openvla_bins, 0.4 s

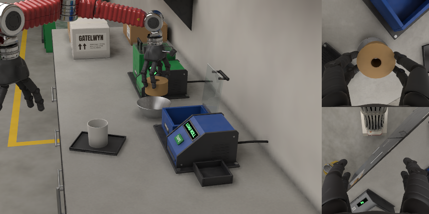R -358 18 1141, -3 91 41, 53 -33 78, 126, tips 18 -74 147, 18 74 147, -18 74 147, -18 -74 147. L -17 -103 1843, 4 93 37, -52 34 -78, 77, tips 19 48 147, 18 -45 147, -18 -44 147, -18 47 147. Camera 808, 2 -91 -41

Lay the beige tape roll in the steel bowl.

128 128 128 128 128 128 255 128 128 128 128 128 128 128 128 128 128 128 128 121 148 147 128 128 128 126 128 128 128 128 128 128 128 128 128 128 128 128
